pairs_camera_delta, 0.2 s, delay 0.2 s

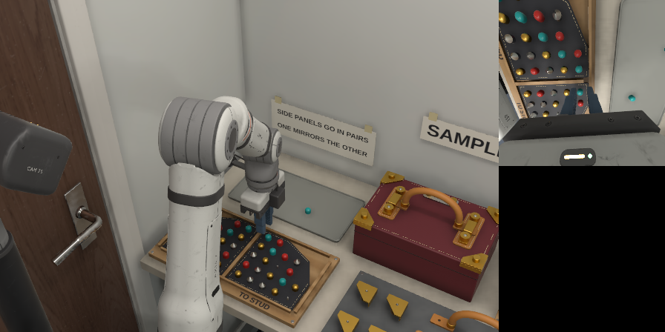R 33 126 1376, 4 76 65, 50 -58 64, 20. Camera 1849, -5 -76 -65

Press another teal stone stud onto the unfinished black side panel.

position x=+19 y=-65 z=+72 rotation rx=-0.5 ry=-4.8 rz=-4.1
